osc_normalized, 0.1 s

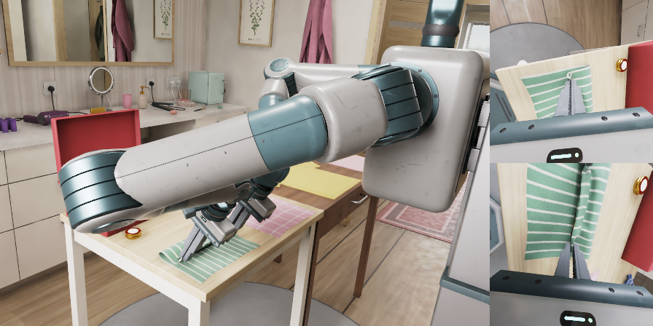R 478 71 20, 47 0 -88, 88 -1 47, 7. L 479 242 21, 49 -1 -87, 87 0 49, 2. Base. Camera -111 859 534, 55 -78 -30, -80 -59 7

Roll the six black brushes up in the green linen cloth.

[-0.001, 0.001, -0.001, 0.002, 0.034, 0.001, 0.90, -0.001, 0.004, 0.000, 0.003, 0.033, 0.000, 1.00, 0.000, 0.000, 0.000]
